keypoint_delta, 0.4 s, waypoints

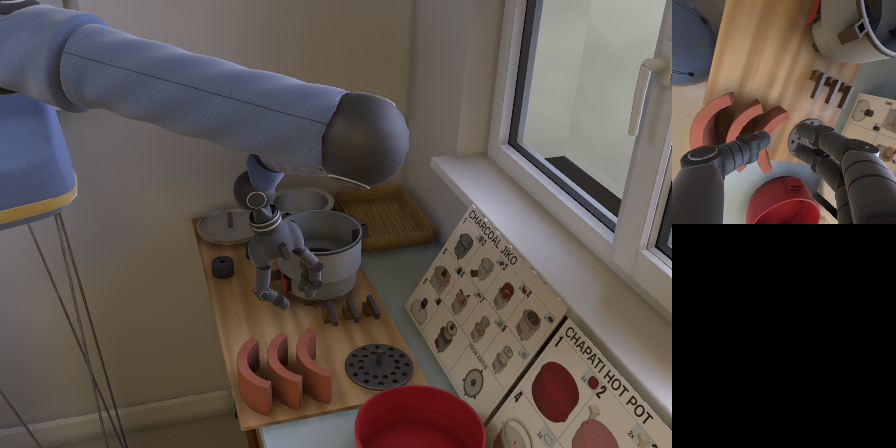R -77 889 1265, 26 96 12, 82 -28 50, 32, tips 0 -29 176, 15 24 178, -15 25 177. Camera 1847, 0 50 87, 100 -1 0

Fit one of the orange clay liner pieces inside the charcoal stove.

R545545457431497483454523463t500500501i500503501m500503501
